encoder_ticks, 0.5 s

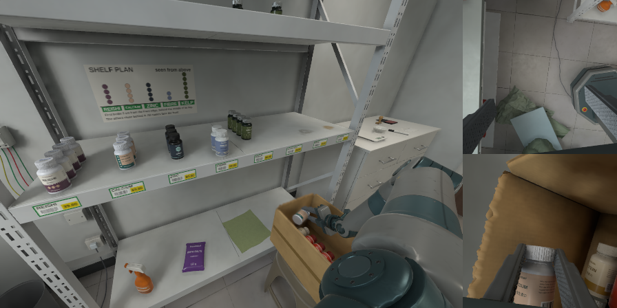R joints 38 91 -110 88 118 40 -109, 373 -815 385, 76 -35 -54, -57 2 -82, 42. L joints -19 146 19 48 138 -115 -11, 503 549 1105, 0 0 -100, 0 -100 0, 128. Torso joints 603. Base. Head -40 28. Camera 123 -60 1107, 68 -57 -46, -64 -77 0
2479,3087,794,3045,3392,2502,804,42,1833,3707,2264,2592,3616,737,1920,128,603,0,0,2048,1592,2361

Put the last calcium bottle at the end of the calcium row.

2516,3232,872,3160,2993,2474,908,32,1832,3708,2265,2591,3616,736,1919,128,603,0,0,2048,1592,2361
